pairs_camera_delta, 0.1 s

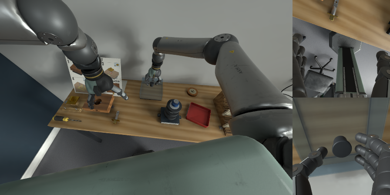R 48 -120 786, -12 57 82, -99 -16 -3, 50, tips 0 -35 145, 23 33 147, 0 33 147, -23 33 147. L -167 10 438, 0 58 82, 98 -15 10, 126, tips 0 76 145, 23 -74 147, 0 -74 147, -23 -74 147. Base. Camera 677, 0 -57 -82

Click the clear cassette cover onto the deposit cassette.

R: position x=+1 y=+0 z=+0 grip=-4 thumb thumb_x=+0 thumb_y=+6 thumb_z=+0 index index_x=+0 index_y=-3 index_z=+0 middle middle_x=+0 middle_y=-3 middle_z=+1 ring ring_x=+0 ring_y=+0 ring_z=+0 | L: position x=+0 y=+0 z=+0 rotation rx=+0.1 ry=-0.1 rz=+0.0 | base forward=+0 left=+0 turn_left=+0.0
